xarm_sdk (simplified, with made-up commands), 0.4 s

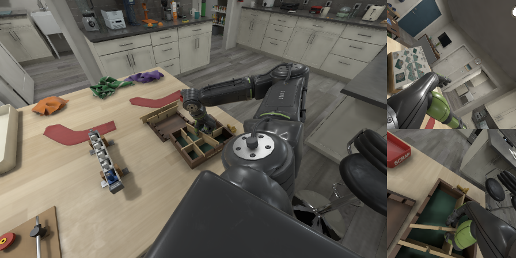R 289 -482 67, 14 21 -97, -50 -83 -25, 14, tips 14 29 123, 24 56 125, 7 61 124, -10 43 56, -22 42 51. L 506 139 530, 73 -67 8, -68 -74 2, 96, tips 15 12 123, 21 -106 124, 4 -106 125, -13 -107 122, -28 -104 102. Base. Head -57 46. Camera 66 -69 586, 37 -58 -72, -84 -54 0
right.set_servo_cartesian([288.6, -481.6, 66.6, -165.3, -0.5, -31.3])
right.set_gripper_position(124)
right.move_thumb(13.9, 29.2, 123.4)
right.move_index(23.7, 55.5, 125.0)
right.move_middle(6.8, 60.9, 124.0)
right.move_ring(-10.0, 43.2, 56.2)
right.move_little(-22.1, 42.1, 50.9)
left.set_servo_cartesian([506.1, 139.0, 529.7, 15.5, -85.2, 121.9])
left.set_gripper_position(850)
left.move_thumb(15.0, 12.0, 123.1)
left.move_index(21.1, -105.6, 124.2)
left.move_middle(4.0, -106.2, 125.3)
left.move_ring(-12.6, -106.9, 121.5)
left.move_little(-28.1, -104.4, 102.2)
base.move(0.0, 0.0, 0.0)
head.move(-57.3, 46.3)

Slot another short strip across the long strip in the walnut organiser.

right.set_servo_cartesian([288.4, -479.3, 67.8, -166.5, -0.6, -29.9])
right.set_gripper_position(149)
right.move_thumb(14.5, 30.4, 123.9)
right.move_index(23.6, 63.0, 125.5)
right.move_middle(6.8, 62.5, 124.9)
right.move_ring(-9.9, 41.3, 62.9)
right.move_little(-21.2, 39.5, 56.7)
left.set_servo_cartesian([505.9, 138.9, 529.8, 15.6, -85.2, 121.8])
